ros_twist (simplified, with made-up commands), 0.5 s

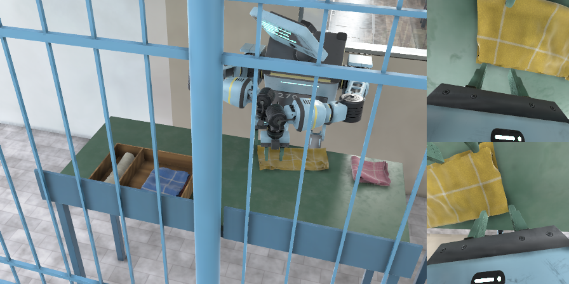R 441 -106 55, 6 4 -100, 22 -97 -3, 47. L 545 -43 58, -6 2 -100, -22 97 3, 47. Base. Camera 2028 120 1170, -79 -22 -58, -27 96 0

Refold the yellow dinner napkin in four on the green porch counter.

right_twist: {linear: {x: -0.001, y: 0.000, z: -0.022}, angular: {x: 0.00, y: 0.00, z: 0.00}}
right_gripper: {position: 0.047}
left_twist: {linear: {x: -0.005, y: -0.073, z: -0.033}, angular: {x: 0.00, y: 0.02, z: 0.00}}
left_gripper: {position: 0.047}
cmd_vel: {linear: {x: 0.000, y: 0.000}, angular: {z: 0.000}}
